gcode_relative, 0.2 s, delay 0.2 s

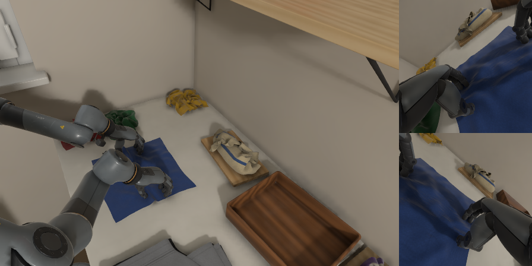R 500 36 16, 1 0 -100, 99 14 1, 42, tips 17 20 123, 26 76 124, 6 80 124, -15 77 121. L 467 240 16, 1 0 -100, -99 -15 -1, 44, tips 16 -18 123, 26 -78 125, 6 -80 124, -15 -77 121. Camera 405 -538 740, 31 70 -64, 92 -38 3

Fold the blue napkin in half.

T1 G91 G1 X0.4 Y0.5 Z-0.5 A0.3 B-0.5 C0.1 S17.8
T1 M100 (thumb) 0.3 1.8 -0.3
T1 M100 (index) -0.3 -2.8 -1.0
T1 M100 (middle) 0.0 -3.1 0.0
T1 M100 (ring) 1.2 -3.8 -0.1
T2 G91 G1 X-0.5 Y-0.2 Z0.0 A-0.1 B-0.2 C-0.1 S17.9
T2 M100 (thumb) 0.4 -1.9 -0.2
T2 M100 (index) 0.1 3.0 -0.2
T2 M100 (middle) 0.0 2.4 0.3
T2 M100 (ring) 1.1 3.7 0.0
